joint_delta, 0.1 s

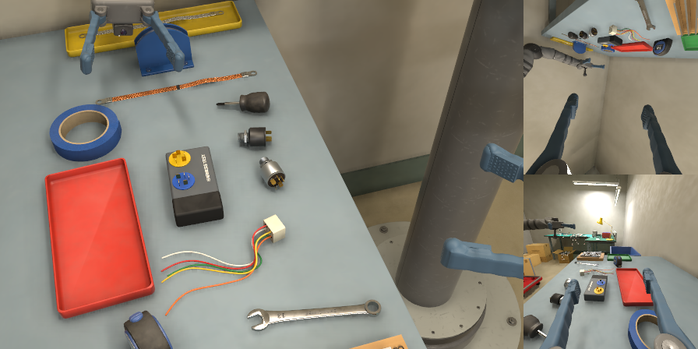R joints 22 20 9 77 -117 111 -126, 575 -209 143, 22 97 -10, 96 -20 20, 123. L joints -39 48 32 124 -60 59 -96, 382 298 235, 54 -84 -7, 84 54 2, 124. Camera 731 523 685, -30 -60 -74, -88 47 -2

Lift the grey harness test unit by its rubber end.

R480491476587434462606471
